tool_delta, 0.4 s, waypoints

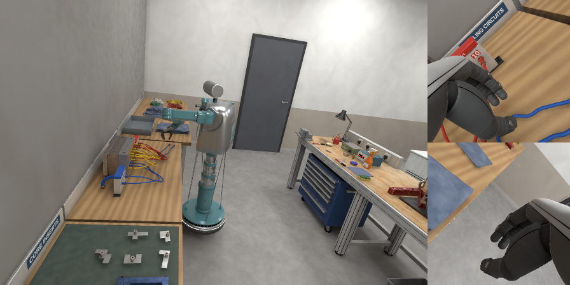R -48 751 2685, 0 100 0, -13 0 99, 28, tips 15 25 125, 21 69 125, 4 68 125. L -322 848 2148, -1 100 7, 100 1 6, 28, tips 15 -25 124, 21 -69 125, 4 -69 125. Base. Camera 989, 5 36 93, 99 -14 0

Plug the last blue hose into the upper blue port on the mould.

R500500500500500500499t500500500i500501499m500501500 L623559592499504528500 B500500500
